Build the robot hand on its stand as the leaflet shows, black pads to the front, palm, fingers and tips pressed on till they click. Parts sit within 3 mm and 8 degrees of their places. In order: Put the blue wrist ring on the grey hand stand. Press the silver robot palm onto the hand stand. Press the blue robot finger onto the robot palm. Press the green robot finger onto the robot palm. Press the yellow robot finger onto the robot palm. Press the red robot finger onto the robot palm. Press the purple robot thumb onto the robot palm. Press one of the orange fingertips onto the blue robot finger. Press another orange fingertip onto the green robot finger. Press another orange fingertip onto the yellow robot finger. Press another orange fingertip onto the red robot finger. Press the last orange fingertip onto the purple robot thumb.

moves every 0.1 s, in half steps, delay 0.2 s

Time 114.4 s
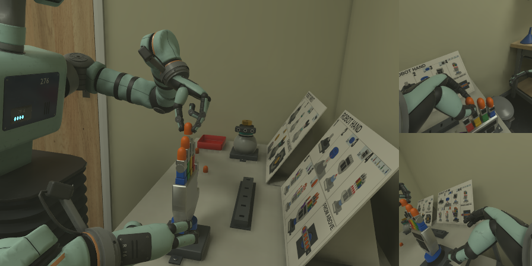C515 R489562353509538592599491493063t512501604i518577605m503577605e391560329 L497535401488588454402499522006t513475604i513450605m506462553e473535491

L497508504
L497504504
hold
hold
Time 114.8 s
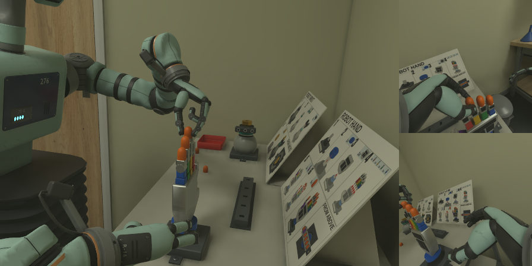C515 R489562353509538592599491493063t512501604i518577605m503577605e391560329 L497537401488588454402498522006t513475604i513450605m506462553e473536491

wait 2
L499504503t502484495i503515494m500500501e496514495
L499514503t503475490i505524488
L499516503t503472488i505526486
L497514504
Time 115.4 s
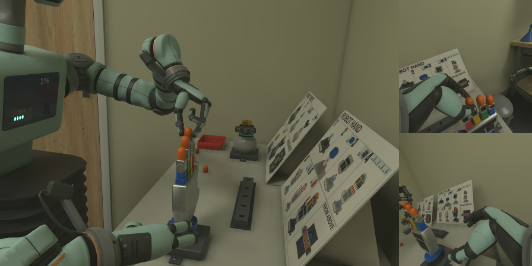C515 R489562353509538592599491493063t512501604i518577605m503577605e391560329 L497539401488588454402498522005t513474604i514451605m506462553e472538491

L496514502m500500499
hold
hold
hold
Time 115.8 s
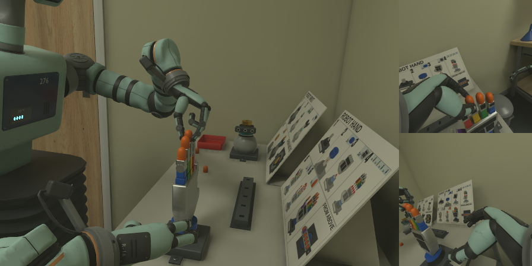C515 R489562353509538592599491493063t512501604i518577605m503577605e391560329 L497540401488588454402498522004t514473604i514451605m506462553e472539491

L498500501
L498494501
L498494501
hold
L497496504t502476490i504523489
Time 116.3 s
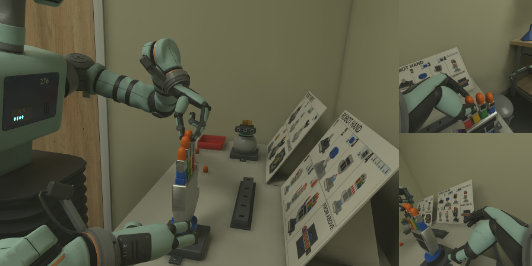C515 R489562353509538592599491493063t512501604i518577605m503577605e391560329 L497540401488588454402498522004t513474604i514451605m506462553e472538491

Lt502483494i503517493
Lt501488497i502511496
hold
Lt501486496i499513495
hold
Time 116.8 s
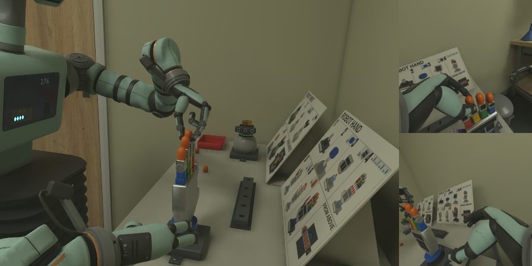C515 R489562353509538592599491493063t512501604i518577605m503577605e391560329 L497539401488588454402498522005t513474604i515451605m506462553e472538491

Lt501490497i501509497
L497498504t500497499i500503499
Lt500501500i501500500
Lt500502500i500499500
L499500503t500502500i500499500
Lt500502500i500498500
Lt500504500i500495500m500500502
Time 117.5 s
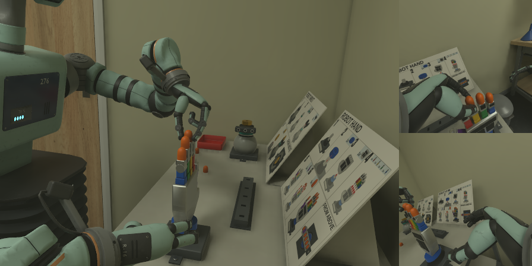C515 R489562353509538592599491493063t512501604i518577605m503577605e391560329 L497540401488588454402498522009t513477604i514448605m506462553e472538491

Lt500503500i500495500m500501505
Li499496500m500500505
Lm500500505
Li499498500m499500505
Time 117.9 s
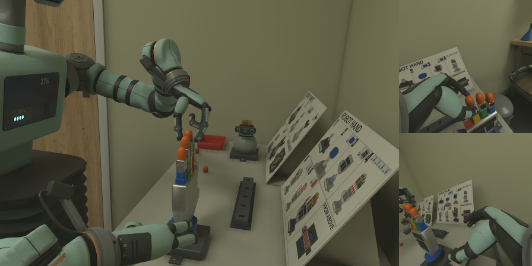C515 R489562353509538592599491493063t512501604i518577605m503577605e391560329 L497540401488588454402498522014t513480604i514444605m506463557e472538491

L496492502t500502500i499497500
L496474502t499508500i499492500
L499456507500498500500t500509500i500491500m500500501
L505454529498490501500i500493500
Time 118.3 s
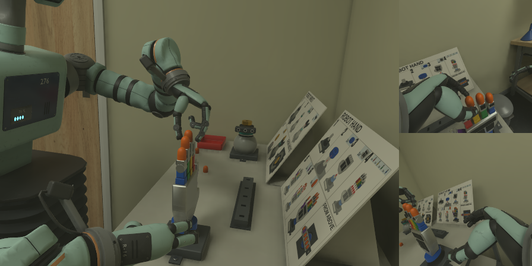C515 R489562353509538592599491493063t512501604i518577605m503577605e391560329 L497538401488588454402498522018t513482604i513440605m505463561e473537491

L511466555497482499500t500503500i500497500
L512494581499474498500
L514520598500468500500
L513538600500466500500
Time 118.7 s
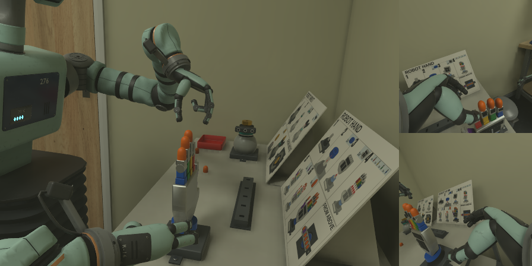C515 R489562353509537592599491493063t512501604i518577605m503577605e391560329 L499532411494587452400499509028t513488604i513433605m505463562e474534498

L511548597500468500500
L507554594500470500500e482540573
L504558591500470500500e476542569
L504560591500470500500e472538571
